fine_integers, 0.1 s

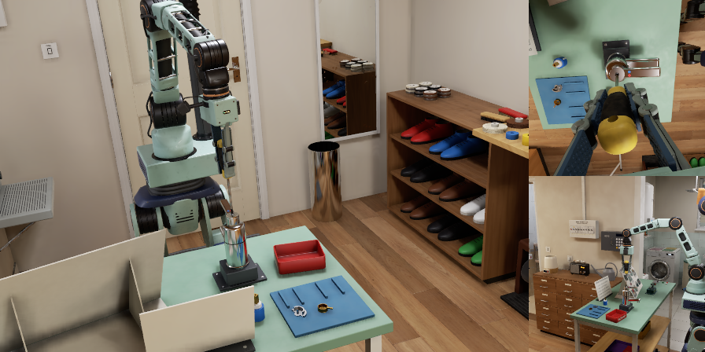R 538 42 324, 0 1 -100, -99 -16 0, 28. Base. Camera 1865 -289 838, -88 29 -37, 34 94 -8
53772,4215,32362,-23854,20255,106,2808,0,0,0

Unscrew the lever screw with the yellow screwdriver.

53872,4223,31962,-28117,13919,246,1911,19,-18,2
